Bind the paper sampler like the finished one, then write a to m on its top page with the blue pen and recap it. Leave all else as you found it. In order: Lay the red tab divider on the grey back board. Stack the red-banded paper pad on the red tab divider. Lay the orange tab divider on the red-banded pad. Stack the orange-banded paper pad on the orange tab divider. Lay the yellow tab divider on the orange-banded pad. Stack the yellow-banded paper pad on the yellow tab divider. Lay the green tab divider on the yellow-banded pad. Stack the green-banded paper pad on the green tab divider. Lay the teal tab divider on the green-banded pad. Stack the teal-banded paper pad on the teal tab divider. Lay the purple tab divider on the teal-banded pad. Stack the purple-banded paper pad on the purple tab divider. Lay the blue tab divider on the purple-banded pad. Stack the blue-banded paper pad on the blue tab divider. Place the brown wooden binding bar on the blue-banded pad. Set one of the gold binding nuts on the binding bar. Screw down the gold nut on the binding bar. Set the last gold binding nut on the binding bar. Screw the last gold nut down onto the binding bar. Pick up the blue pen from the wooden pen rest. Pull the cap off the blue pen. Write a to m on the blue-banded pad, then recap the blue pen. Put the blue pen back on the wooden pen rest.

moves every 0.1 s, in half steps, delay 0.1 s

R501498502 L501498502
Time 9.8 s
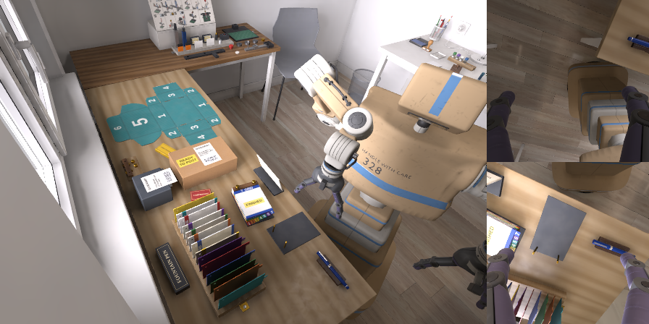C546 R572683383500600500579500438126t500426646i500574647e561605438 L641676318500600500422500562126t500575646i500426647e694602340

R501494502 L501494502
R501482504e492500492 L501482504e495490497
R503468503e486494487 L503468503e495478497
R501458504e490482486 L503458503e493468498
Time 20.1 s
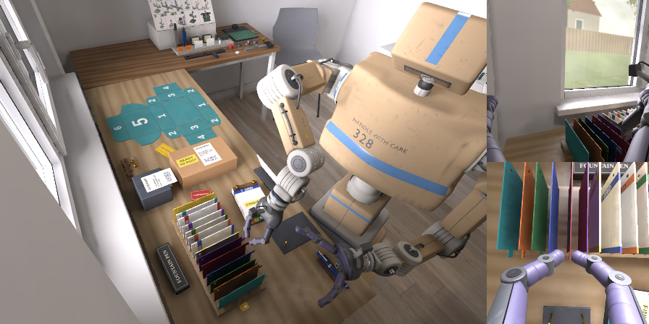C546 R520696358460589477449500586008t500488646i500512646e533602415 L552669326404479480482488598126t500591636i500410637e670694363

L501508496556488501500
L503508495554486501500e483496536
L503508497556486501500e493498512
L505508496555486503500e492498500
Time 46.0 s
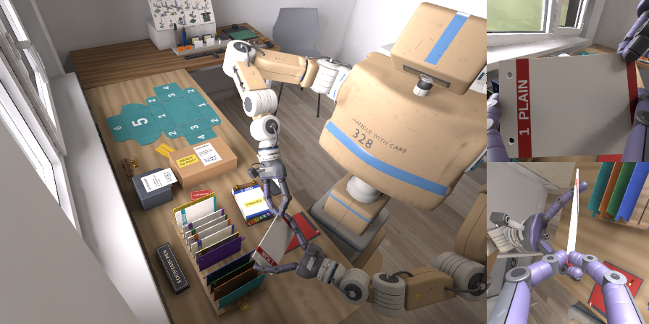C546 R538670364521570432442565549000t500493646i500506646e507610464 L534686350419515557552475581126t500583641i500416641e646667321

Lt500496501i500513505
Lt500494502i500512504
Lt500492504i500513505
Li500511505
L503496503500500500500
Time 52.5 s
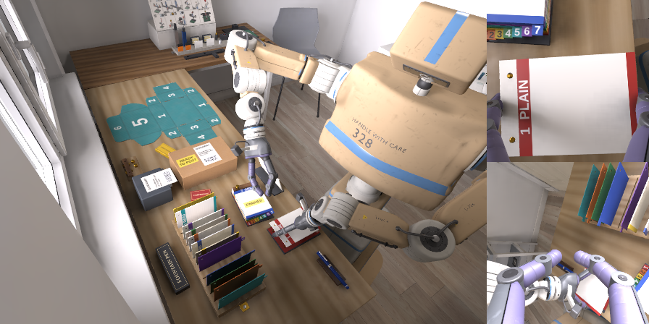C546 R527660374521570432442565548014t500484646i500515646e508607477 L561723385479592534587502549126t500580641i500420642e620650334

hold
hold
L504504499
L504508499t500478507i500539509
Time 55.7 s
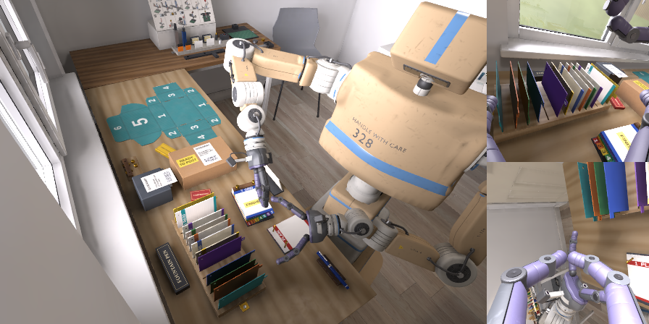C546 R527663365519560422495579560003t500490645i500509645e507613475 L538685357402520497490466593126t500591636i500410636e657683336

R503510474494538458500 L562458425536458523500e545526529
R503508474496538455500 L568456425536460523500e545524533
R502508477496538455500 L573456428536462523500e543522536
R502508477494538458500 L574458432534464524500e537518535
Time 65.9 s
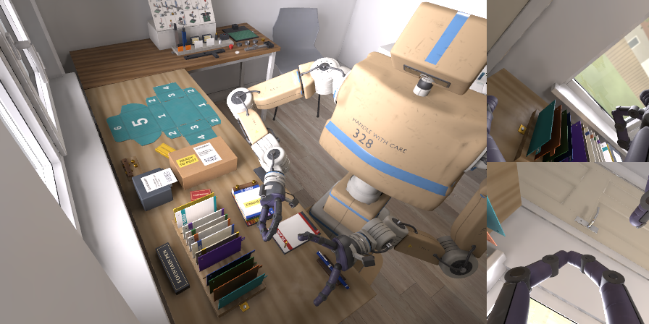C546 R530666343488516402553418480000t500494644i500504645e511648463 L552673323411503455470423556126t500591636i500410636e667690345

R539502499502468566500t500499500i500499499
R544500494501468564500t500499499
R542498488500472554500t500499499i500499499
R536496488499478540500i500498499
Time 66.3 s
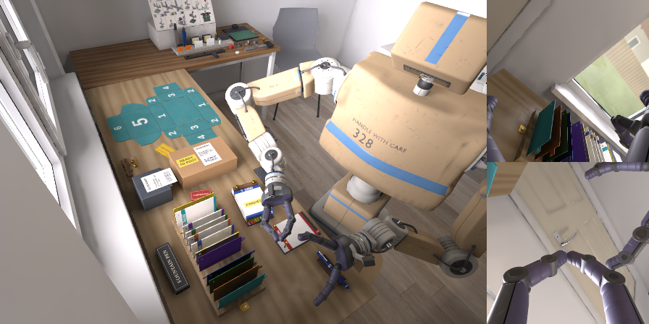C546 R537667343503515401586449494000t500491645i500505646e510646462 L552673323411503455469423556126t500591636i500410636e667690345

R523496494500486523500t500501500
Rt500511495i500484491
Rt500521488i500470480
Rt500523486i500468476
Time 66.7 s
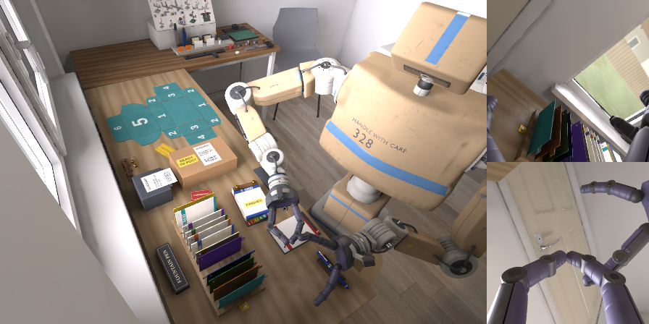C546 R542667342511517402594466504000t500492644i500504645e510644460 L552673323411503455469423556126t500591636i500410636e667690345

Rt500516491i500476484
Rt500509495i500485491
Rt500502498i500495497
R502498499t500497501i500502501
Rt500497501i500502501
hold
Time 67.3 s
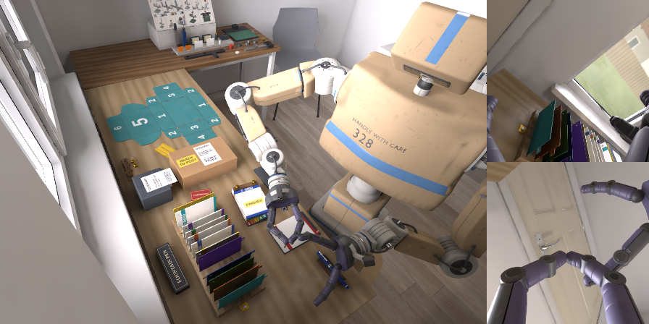C546 R542667341511517402594466504000t500490644i500505645e510644460 L552673323411503455469423556126t500591636i500410636e667690345

Rt500504498i500494497
Rt500516491i500478486
Rt500525484i500467474
Rt500520488i500472480
Rt500513493i500481488
Rt500506497i500489495
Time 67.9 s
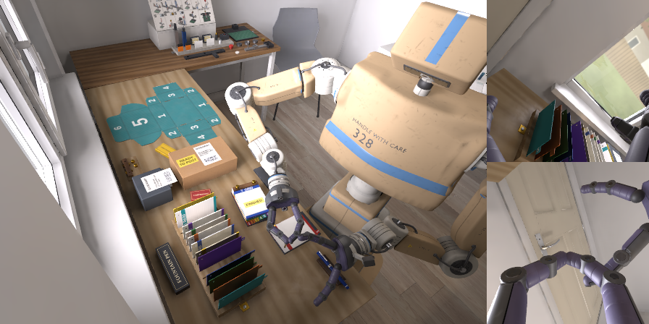C546 R542667341511517402594466504000t500492642i500503643e510644460 L552673323411503455469423556126t500591636i500410636e667690345

Rt500499500i500499500
Rt500495501i500504502
Ri500504502
Rt500499500i500502500
Rt500512494i500484490
Rt500523488i500469478
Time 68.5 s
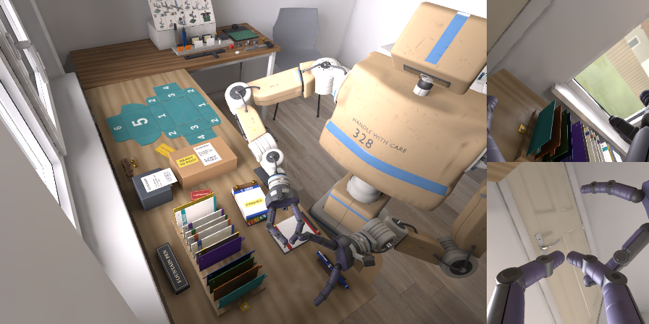C546 R542667341511517402594466504002t500488643i500506645e510644460 L552673323411503455469423556126t500591636i500410636e667690345

Rt500524486i500468476
Rt500516492i500477485
Rt500509496i500485492
Rt500502499i500494498
Rt500495502i500504503
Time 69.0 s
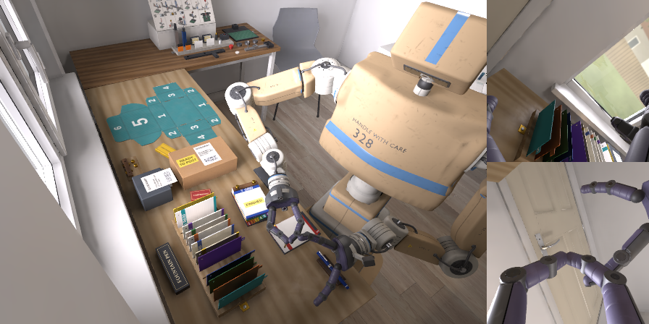C546 R542667341511517402594466504000t500492642i500504643e510644460 L552673323411503455469423556126t500591636i500410636e667690345

Ri500504502
hold
Rt500506497i500491495
Rt500518490i500475484
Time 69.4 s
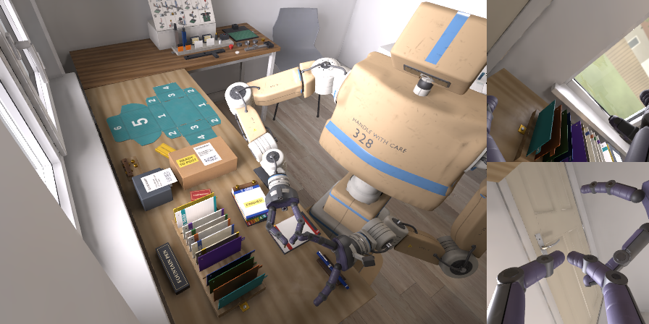C546 R542667341511517402594466504002t500488644i500507645e510644460 L552673323411503455469423556126t500591636i500410636e667690345

Rt500526485i500465474
Rt500521488i500471479
Rt500514493i500479487
Rt500507496i500488493
Rt500501499i500497499
Rt500495502i500504503
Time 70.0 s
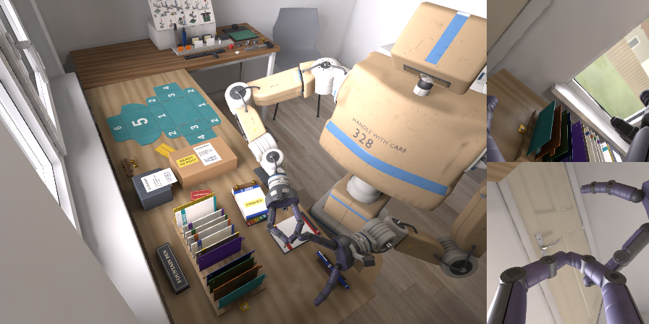C546 R542667341511517402594466504000t500492642i500503643e510644460 L552673323411503455469423556126t500591636i500410636e667690345

hold
Rt500497501
Rt500510495i500486492
Rt500522489i500471480
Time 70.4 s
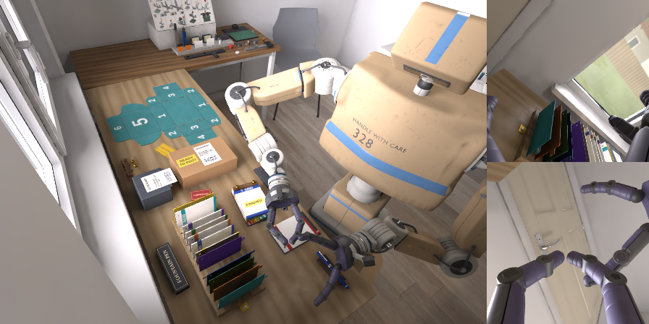C546 R542667341511517402594466504000t500489643i500505645e510644460 L552673323411503455469423556126t500591636i500410636e667690345

Rt500525485i500467473
Rt500517490i500475482
Rt500510494i500483490
Rt500503498i500492496
Rt500497501i500502501
Rt500495501i500505502
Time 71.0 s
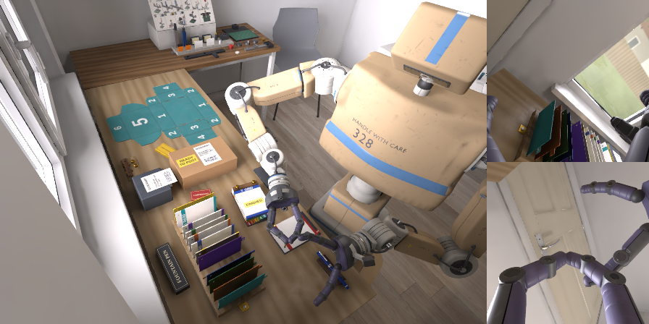C546 R542667341511517402594466504000t500491642i500503643e510644460 L552673323411503455469423556126t500591636i500410636e667690345

Rt500496501
Rt500504499i500495498
Rt500516493i500478487
Rt500526486i500465475
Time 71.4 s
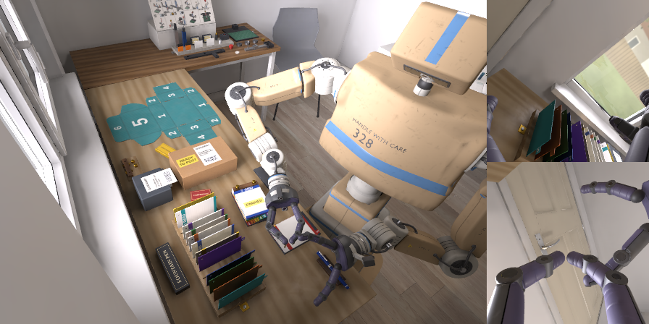C546 R542667341511517402594466504000t500490643i500505644e510644460 L552673323411503455469423556126t500591636i500410636e667690345

Rt500521488i500470479
Rt500514493i500479487
Rt500507496i500487493
Rt500500499i500496499
Rt500495501i500504502
hold
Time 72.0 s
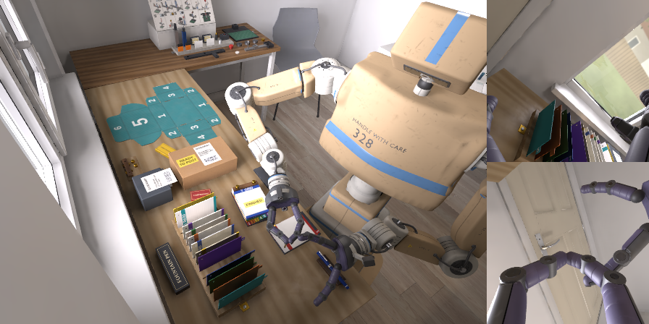C546 R542667341511517402594466504000t500492642i500503644e510644460 L552673323411503455469423556126t500591636i500410636e667690345

hold
Rt500503500i500497499
Rt500515494i500480489
Rt500524488i500467477
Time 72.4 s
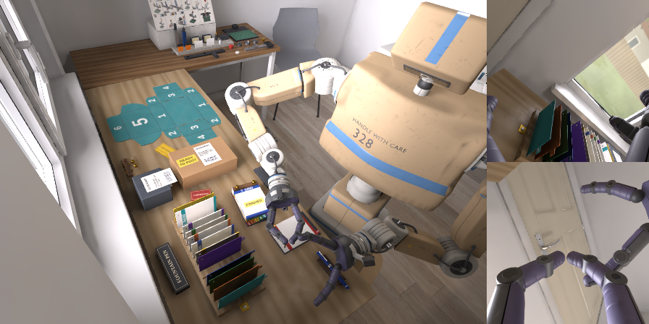C546 R542667341511517402594466504000t500490643i500505645e510644460 L552673323411503455469423556126t500591636i500410636e667690345

Rt500523487i500468476
Rt500515491i500476484
Rt500508495i500485491
Rt500502499i500494497
Rt500495502i500503502
Ri500504502
Rt500497501i500503501
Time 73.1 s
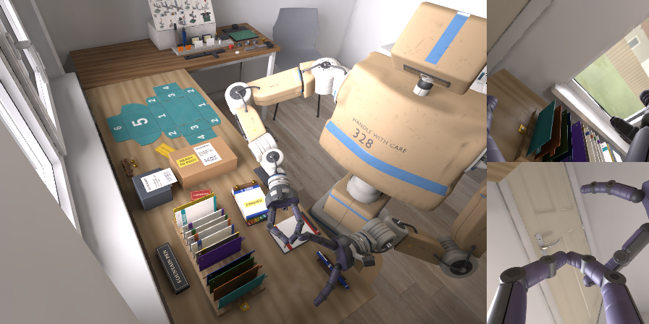C546 R542667341511517402594466504000t500491643i500504644e510644460 L552673323411503455469423556126t500591636i500410636e667690345

Rt500508496i500489494
Rt500519490i500473483
Rt500525485i500466474
Rt500519489i500473481
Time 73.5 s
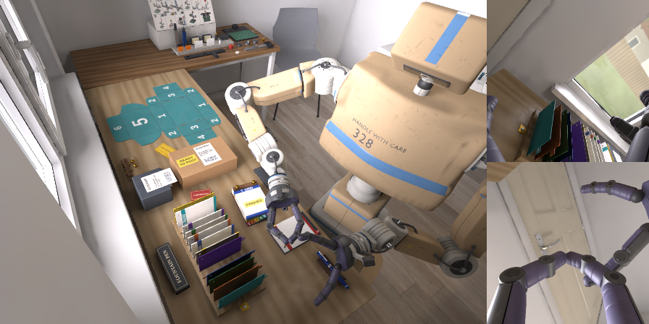C546 R542667341511517402594466504000t500492642i500503644e510644460 L552673323411503455469423556126t500591636i500410636e667690345

Rt500512493i500481488
Rt500505497i500490495
Rt500498500i500499500
Rt500495501i500504502
Rt500496501i500504502
Rt500501500i500500499
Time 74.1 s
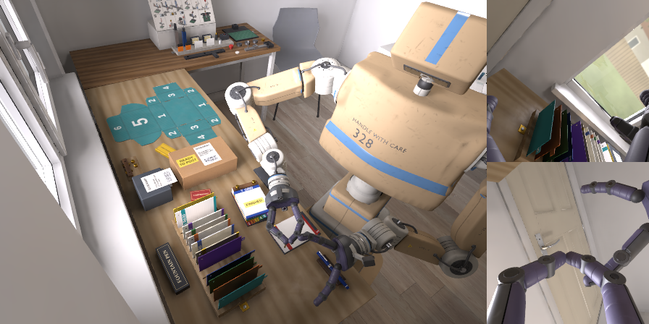C546 R542667341511517402594466504000t500490643i500504644e510644460 L552673323411503455469423556126t500591636i500410636e667690345

Rt500513494i500482489
Rt500524487i500468477
R502498499499502496500t500517491i500475483 L505498496
R499500496500508485500t500486507i500508505 L509496489
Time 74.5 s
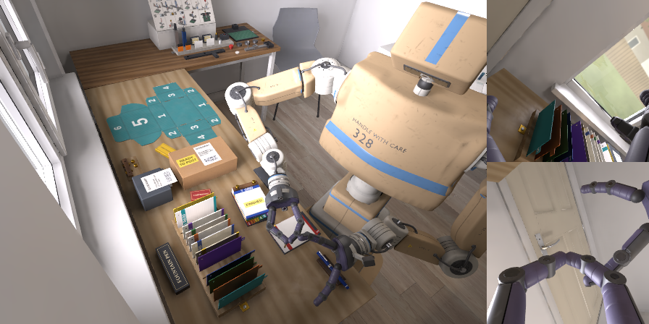C546 R542667341511517402594466504000t500492642i500503643e510644460 L552673323411503455469423556126t500591636i500410636e667690345

R498504494501516473500t500445509i500550511 L515496479
R495510491501522460500t500433504i500576502 L522498467
R493510490501526452500t500447497i500566497 L525498464
R491510490501528450500t500473492i500536492e514526482 L521496471500500500500
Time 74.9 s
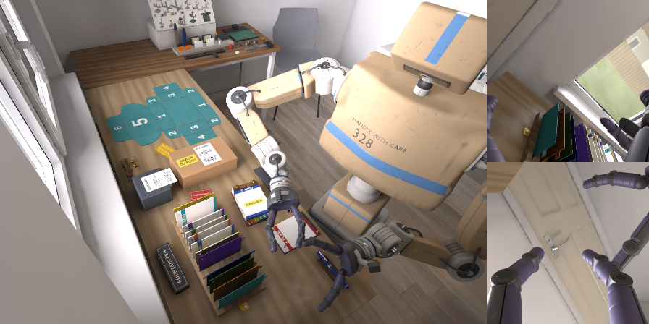C546 R541669340503516401585448495077t500447653i500541655e511648458 L555673319411503455469423556126t500591636i500410636e671689341

R492510492501528450500t500491496i500512496e515526479 L514496484
R492512494499530451500i500503499e519530478 L506496492
R494512493497530451500t500501500i500499500
R494512493497530451500t500502500
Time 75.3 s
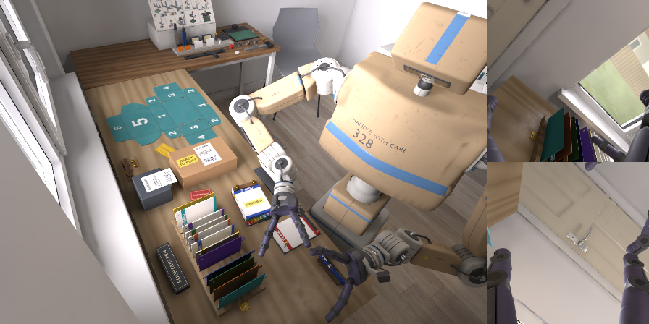C546 R538672338489518402557420479126t500422645i500577647e515654455 L558673314411503455469423556126t500591636i500410636e674688338

R493514496497530453500t500502500
R493512496495530452500t500502500
R495512497493530454500i500499500
R496512499493532452500
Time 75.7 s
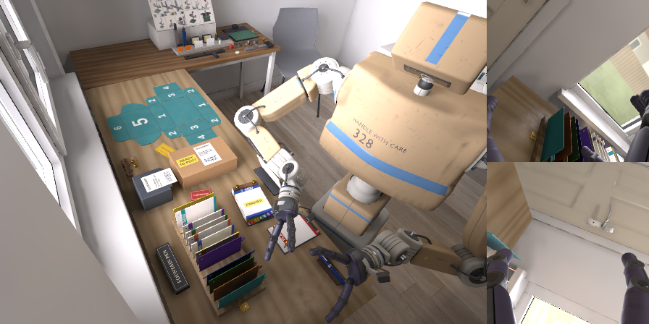C546 R536675336475522406518406473126t500424646i500575647e520662451 L558673314411503455469423556126t500591636i500410636e674688338

R496512499493532452500
R494512500491532455500t500501500e532526472
R496512501490534457500e533522468
R497512503490534457500
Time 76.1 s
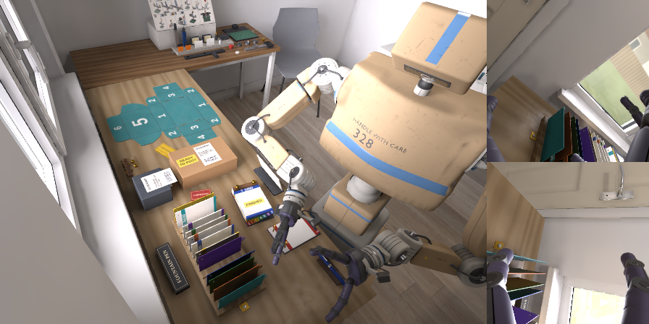C546 R534679336461530413472406480126t500425646i500574647e529670444 L558673314411503455469423556126t500591636i500410636e674688338

R499512504490536455500
R497510505488536458500
R498512507488538458500
R500512506486538458500
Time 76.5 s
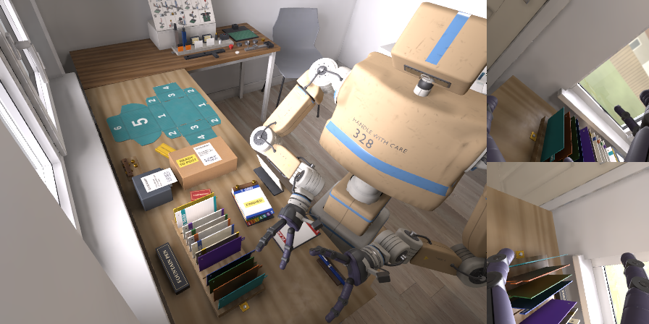C546 R533682337452537421443418496126t500426646i500574647e535673439 L558673314411503455469423556126t500591636i500410636e674688338

R502512506485538461500
R502512508487540462500e520476445
R503510510487540462500e497450443
R503510510485542463500e479434448
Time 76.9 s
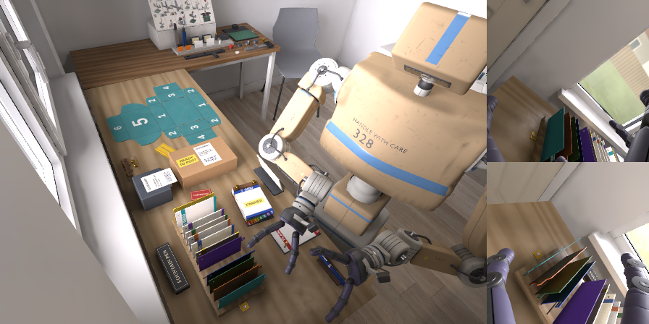C546 R533686338444546432423440523126t500426646i500574647e541671429 L558673314411503455469423556126t500591636i500410636e674688338

R501510512485544463500e482440457
R502510516485542463500e494460471
R507510517485542463500e503482482
R509512516486544464500e509494487
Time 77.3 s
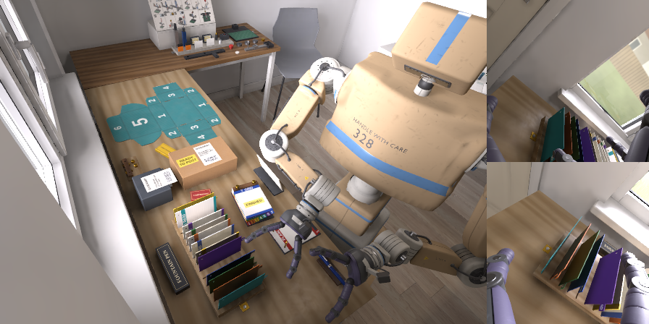C546 R533690341439557446423471556126t500426646i500574647e538657419 L558673314411503455469423556126t500591636i500410636e674688338

R508514514486546466500e513504494
R511518516486546466500e517514495
R508520512488540472500e521522500
R497522503493526483500e524532506
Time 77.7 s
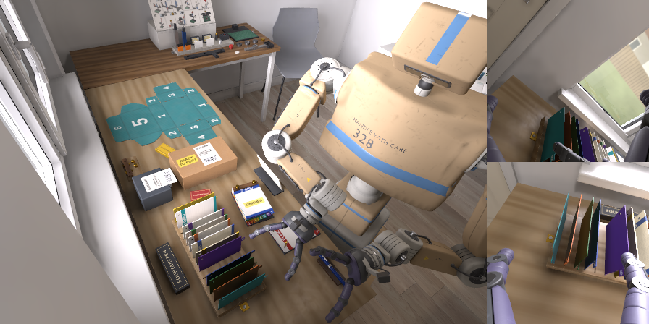C546 R534693344438567459439492579126t500426646i500574647e540658417 L558673314411503455469423556126t500591636i500410636e674688338

R489520499495512491500e522530506
Re514518504
R499498502500500500500
R501496502
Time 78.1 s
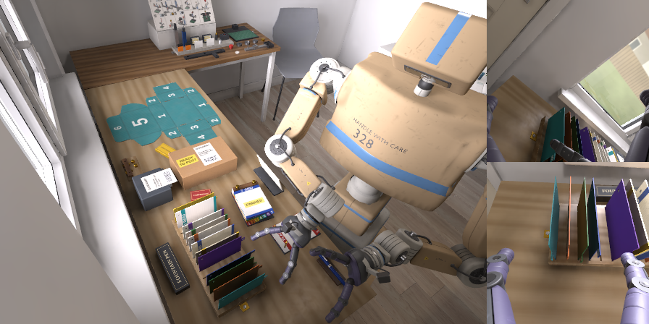C546 R533698343439571464449500586126t500426646i500574647e544662418 L558673314411503455469423556126t500591636i500410636e674688338

hold
hold
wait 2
R500496506
hold
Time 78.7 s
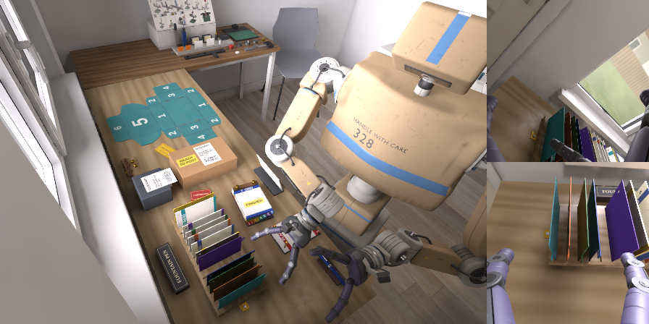C546 R533698343439571464449500586126t500426646i500574647e544662418 L558673314411503455469423556126t500591636i500410636e674688338

hold
hold
Rt500510501i500489500
Rt500513500i500488499
Rt500512500i500490499
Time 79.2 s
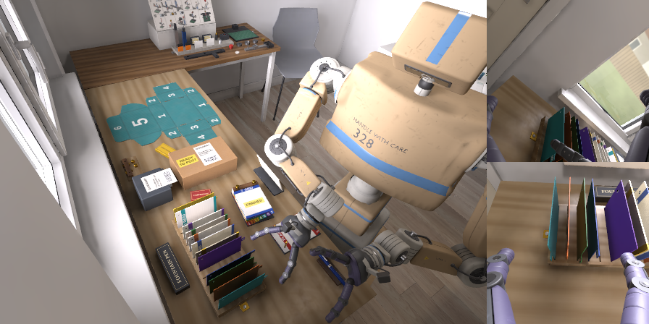C546 R533698344439571464449500586121t500431647i500568648e544662418 L558673314411503455469423556126t500591636i500410636e674688338

Rt500508499i500491499
Rt500506500i500489500
Rt500505500i500488500
Rt500505500i500488500
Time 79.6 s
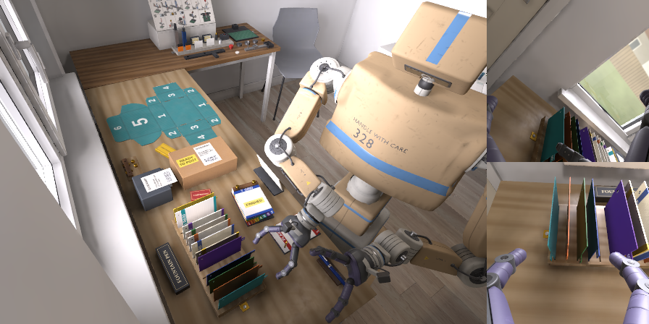C546 R533698344439571464449500586099t500442646i500557647e544662418 L558673314411503455469423556126t500591636i500410636e674688338

Rt500506500i500488500
Rt500507500i500488500
Rt500508500i500488500
Rt500508500i500488500
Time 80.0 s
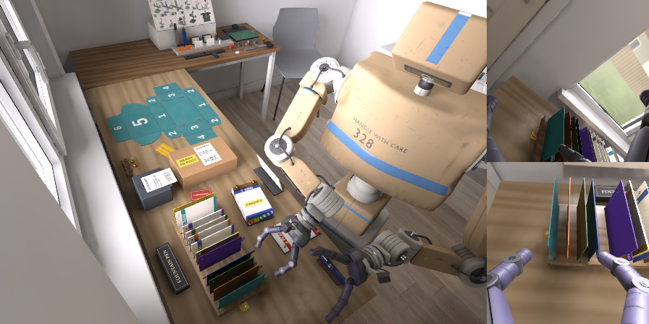C546 R533698344439571464449500586078t500449646i500543647e544662418 L558673314411503455469423556126t500591636i500410636e674688338

Rt500508500i500488500
Rt500508500i500488500
Rt500510500i500488500
Rt500512500i500488500
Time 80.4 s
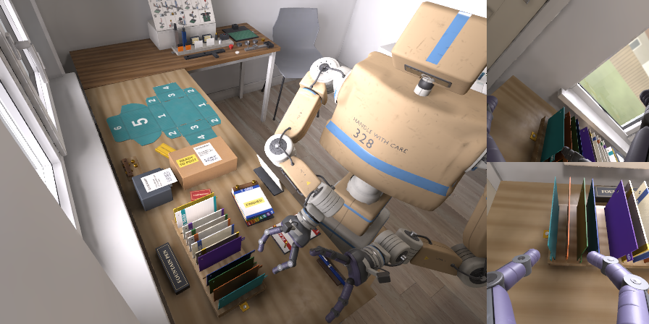C546 R533698344439571464449500586054t500459646i500529647e544662418 L558673314411503455469423556126t500591636i500410636e674688338

Rt500512500i500488500
Rt500512500i500493500
Rt500512500i500494500
Rt500512500i500496500
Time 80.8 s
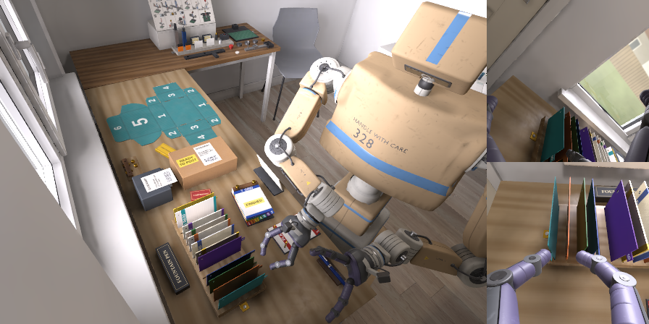C546 R533698344439571464449500586027t500473646i500516647e544662418 L558673314411503455469423556126t500591636i500410636e674688338

Rt500505500i500496499
Rt500510496i500482493
Rt500502499i500497499
Rt500510497i500488495
